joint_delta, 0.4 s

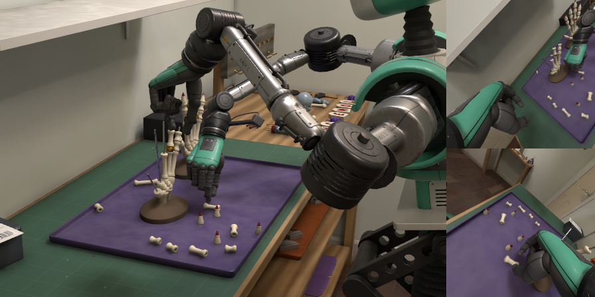R joints 105 30 -114 88 128 -42 -55, 508 -5 47, -1 0 -100, -3 100 0, 10, tips 15 29 124, 15 64 125, 6 43 74, -10 40 66, -21 39 60. L joints 71 82 -30 120 91 -82 18, 460 300 304, 0 -1 -100, -94 33 0, 10, tips 15 -29 125, 15 -65 126, 6 -43 74, -10 -41 66, -22 -39 60. Torso joints 195. Base. Camera -6 1385 644, 31 -90 -31, -94 -34 3

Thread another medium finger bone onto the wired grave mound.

R488498499496492512496503t500498500i500502500m500500500r500500500l499500500 L500499500500500500500501t500500500i500500500m500500499r500501500l501500500 B500500500
